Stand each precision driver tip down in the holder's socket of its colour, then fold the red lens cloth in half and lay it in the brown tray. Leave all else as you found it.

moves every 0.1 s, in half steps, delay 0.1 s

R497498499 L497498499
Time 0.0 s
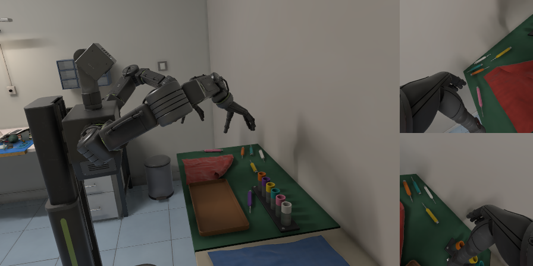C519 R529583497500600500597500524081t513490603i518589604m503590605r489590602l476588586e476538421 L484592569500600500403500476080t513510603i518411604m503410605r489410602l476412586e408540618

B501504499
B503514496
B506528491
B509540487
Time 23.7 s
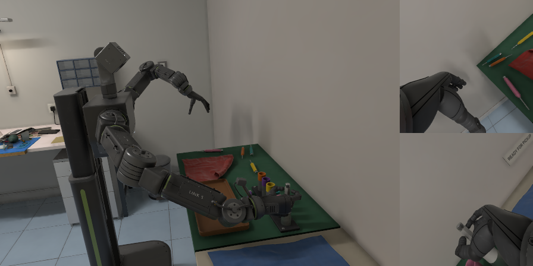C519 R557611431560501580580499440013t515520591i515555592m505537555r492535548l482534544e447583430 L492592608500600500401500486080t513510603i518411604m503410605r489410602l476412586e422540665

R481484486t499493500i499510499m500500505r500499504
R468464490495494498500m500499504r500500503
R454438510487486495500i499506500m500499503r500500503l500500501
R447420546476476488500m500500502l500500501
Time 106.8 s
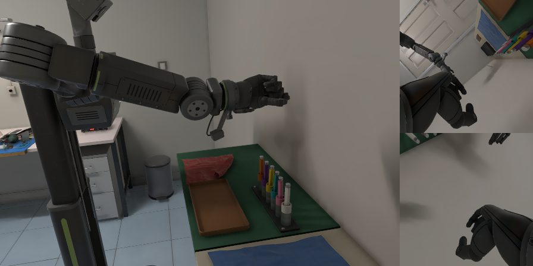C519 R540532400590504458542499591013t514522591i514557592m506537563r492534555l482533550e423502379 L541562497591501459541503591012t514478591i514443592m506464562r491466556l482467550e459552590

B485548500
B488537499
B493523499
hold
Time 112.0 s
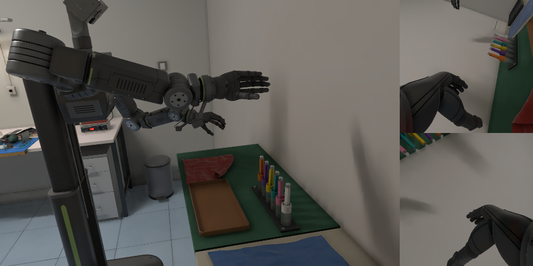C519 R533533415590504457543498590081t512490603i518589604m503589606r490590602l477587586e416503394 L510601544563578503432553550064t513499605i517422605m503422605r489422602l476421590e406596595

L472562542466440544500e463528422
L472566542468438543500e480518446
L474572541472440542500e495508472
L476576540475440539500e505502491
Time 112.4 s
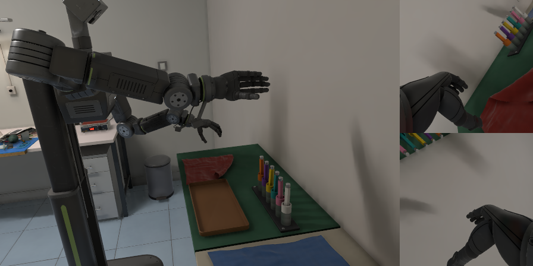C519 R533533415590504457543498590081t512490603i518589604m503589606r490590602l477587586e416503394 L505612551540592504409539514064t513499604i517422605m503422605r489422602l476421590e401600586

L479574533480452530500e506500498
L484566524487466521500e500500496
L489548515494482511500
hold
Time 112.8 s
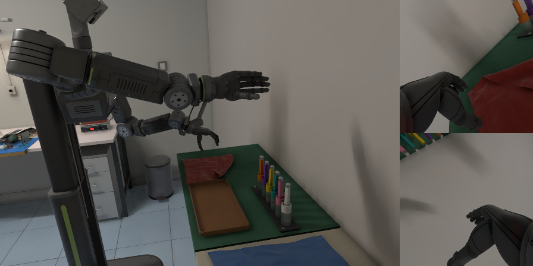C519 R533533415590504457543499590081t512490603i518589604m503589606r490590602l477587586e416503394 L502624556525597503404526490064t513499604i517422605m503422605r489422602l476421590e401600586

hold
hold
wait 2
R496500502
R497510497507502501500 L498500501
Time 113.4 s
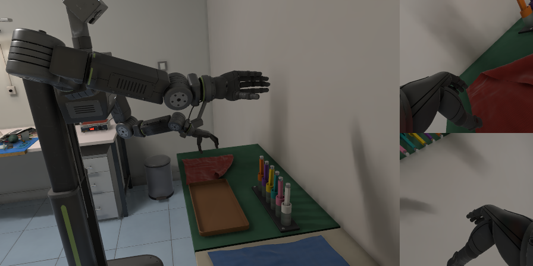C519 R533533415590504457543499590081t512490603i518589604m503589606r490590602l477587586e416503394 L501625556525597503404525489064t513499604i517422605m503422605r489422602l476421590e401600585

R497530488519506503500
R496562480533512506500e503560486
R497600477550518510500e506590482
R499640487564522514500e515620485
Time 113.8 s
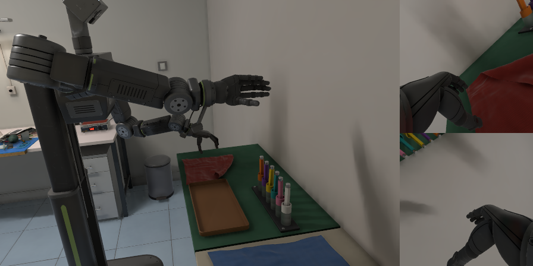C519 R532539413588511455546489588081t512490603i518589604m503589606r490590602l477587586e416511392 L501625556525597503404525489064t513499604i517422605m503422605r489422602l476421590e401600585

R502678514579524519500
R506710560589522526500
R505730617594518533500e558670530
R505732680594512539500e577670555
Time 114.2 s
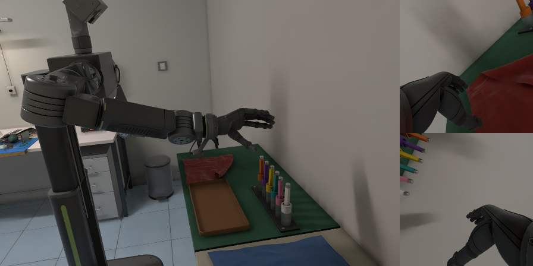C519 R533570415580541456560460569081t512490603i518589604m503589606r490590602l477587586e421536393 L501625556525597503404525489064t513499604i517422605m503422605r489422602l476421590e401600585

R501718742590504545500e596658581
R490692794583494548500e609644606
R472658825572486548500e613622626
R455620835559478547500e613594637
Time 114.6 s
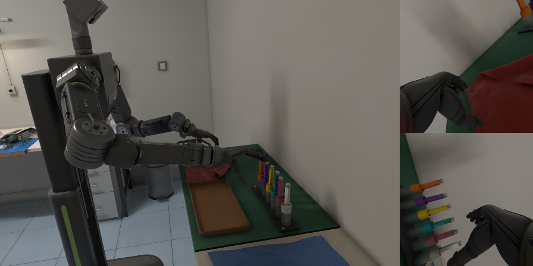C519 R533607454564575484573447543081t512490603i518589604m503589606r490590602l477587586e437560408 L501625556525597503404525489064t513499604i517422605m503422605r489422602l476421590e401600585

R437586823546474544500e606568642
R424556793533472538500e597544640
R419534750522472532500e581524627
R426518697513476525500e564510608
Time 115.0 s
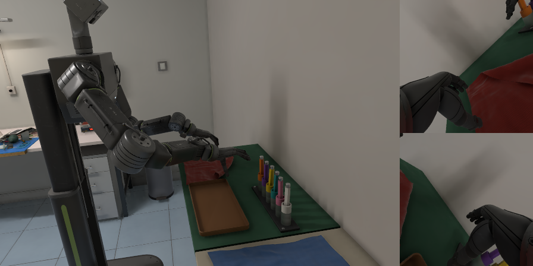C519 R523622506544589512579455541081t513490603i518589604m503589606r490590602l477587586e453570430 L501625556525597503404525489064t513499604i517422605m503422605r489422602l476421590e401600585

R439508644507480517500e547502582
R458504591504486509500e529498555
R477500544502492506500e516498528
R490500517
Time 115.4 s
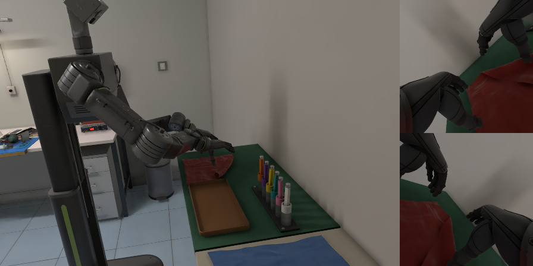C519 R514624530534592519579461547081t513490603i518589604m504589606r490590602l477587586e459570441 L501625556525597503404525489064t513499604i517422605m503422605r489422602l476421590e401600585

R495498504
hold
L498498501
hold
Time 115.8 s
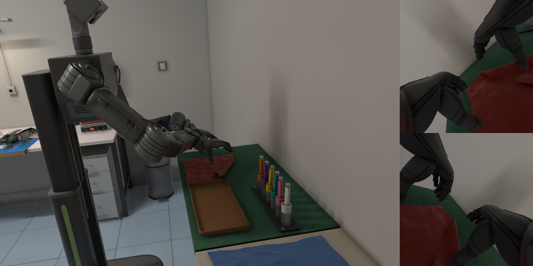C519 R513624531533592520579461548081t512490603i518589604m503589606r490590602l477587586e459570441 L501625556525597503404525489064t513499604i517422605m503422605r489422602l476421590e401600585

hold
hold
R499498498
hold
hold
R497500499
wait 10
R500502494500512500500t500507501i500496501m500498500r500498500l500498501 L497508503499500509500
R499510487500522500500t500510501i500493501m500492500r500492500l500496502 L497520508497500519500
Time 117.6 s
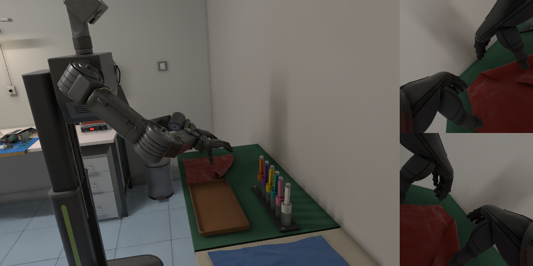C519 R513624531533592520579461548081t513490603i518589604m503589606r490590602l477587586e459571441 L501625556525597503404525489064t513499604i517422605m503422605r489422602l476421590e401600585

R499530487500524500500i500493501m500489500r500488500l500496502 L497536514497500529500
R500550489499520498500t500506500i500495500m500495500r500495500l500495502 L496544517496498536500
R499554492i500495500m500496500r500495500 L495546515496498532500
R500546496t500505501i500498500m500499500r500498500 L496542510498500520500
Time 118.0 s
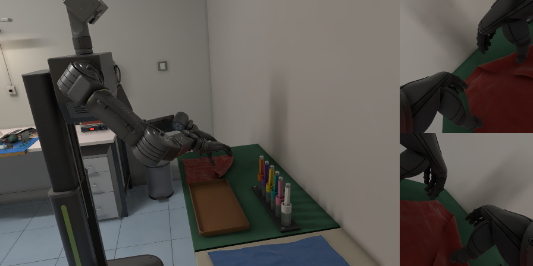C519 R513629529535592516584461538067t513500604i518580605m504580606r490580602l478578590e456576444 L500631558509600501401509488064t513499604i517422605m503422605r489422602l476421590e405599586

R506528493500504500500t500500501i500498500m500497500e498506510 L496538506498500512500
R513512490t500499500l499503499 L496530502
R524502486 L498520501
R535502481
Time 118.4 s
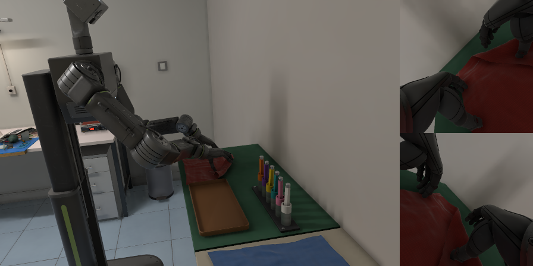C519 R515634528536592515585461536064t514501605i518578605m504578606r490578602l477577591e456576445 L500637559502600500401502488064t513499604i517422605m503422605r489422602l476421590e406599585

R544502475
R548502474t497500500
R549502473
R551502472t496501500
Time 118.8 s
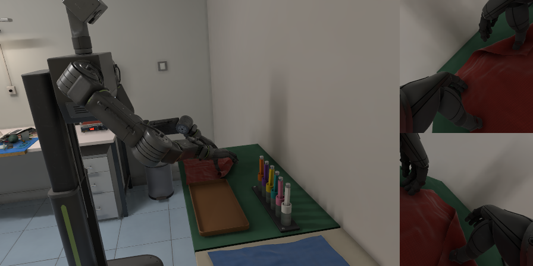C519 R521634524535592515585462536065t515500604i518578605m504578606r490578602l477579590e457574445 L500638559501600500401501488064t513499604i517422605m503422605r489422602l476421590e406599585

R551502472
R551502472t496502500
R549502473t496502500
R549502473e514484507
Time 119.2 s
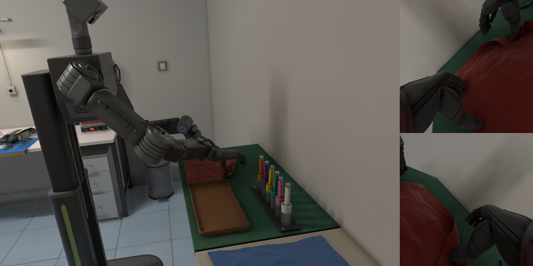C519 R529634520535592515585462536065t514500604i518578605m504578606r490578602l477579590e459573445 L500638559501600500401501488064t513499604i517422605m503423605r489422602l476421590e407599585

R549502473t496501500
R549502473t496501500
R549500473
R548500474
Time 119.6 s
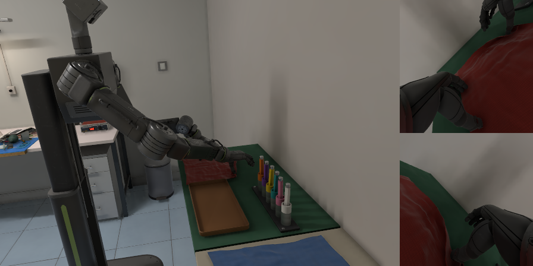C519 R537634516535592515585462536063t513502605i518578605m504578606r490578602l477579590e462570447 L500638559501600500401501488064t513500604i517422605m503423605r489422602l476421590e406599585

R540500477
R533498480 Lt499498501
R521486487t495502500
R508468494t499501500
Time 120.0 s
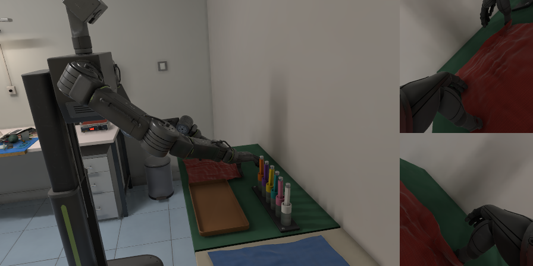C519 R544634513535592515585462536064t510501604i518578605m504578606r490578602l477579590e463569448 L500638559501600500401501488064t512500605i517422605m503423605r489422602l476421590e406599585

R488442498500502500500t502500500 Lt500498500
R467428499499506503500t503499500e511460452 Lt500495500i500502500m500501500r500505500l500504501
R429442497499514507500e499470446 Lt501488500i500506500m500504500r500506500l500505502
R398468495496520512500e486488450 Lt501481500i500510500m500506500r500506500l500505501
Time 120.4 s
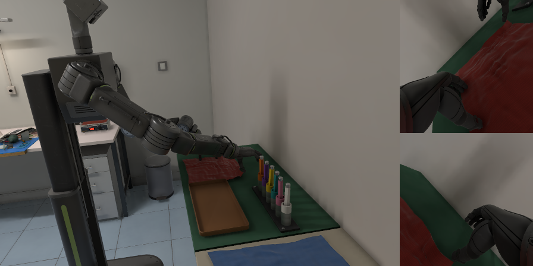C519 R542625512535592514586462534064t511501604i518578605m504578606r490578602l477579590e464564441 L500638559501600500401501488064t512499605i517423605m503423605r489424602l477423591e406599585

R375494496497526514500t501500500e474508459 Lt501484500i500507500r500504500l500504501
R368506494495528515500e472520468 Lt501488500m500505500r500504500l500504500
R372510494495526515500e472524479 Lt501492500m500504500r500505500l500504500
R383510494495524515500e474524485 Lt501494500r500505500l500504500
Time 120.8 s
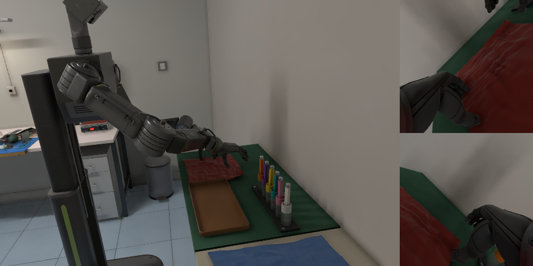C519 R522624511530595508592468522064t512501604i518578605m504578606r490578602l477579590e460566435 L500638559501600500401501488052t512494605i517431605m503428605r490430602l477429592e407599585

R405508496496520512500e480522493 Lt500496500l500503500
R429508497497516508500e486518497 L500504500501500497500t500496500i500499500
R456506499 Lt500497500
R478502500499504503500 Li500498500
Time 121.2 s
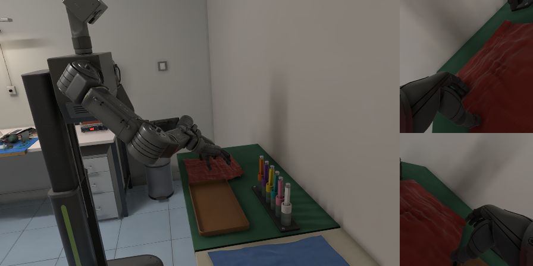C519 R508625510526597503596474513064t513501604i518578605m504578606r490578602l477579590e457569434 L500638559501600500401501488052t512495605i517431605m503430605r490434602l476432592e407599585

Lt501497500
R496500502 Lt501498500m500501500
hold
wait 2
R502510504499498509500
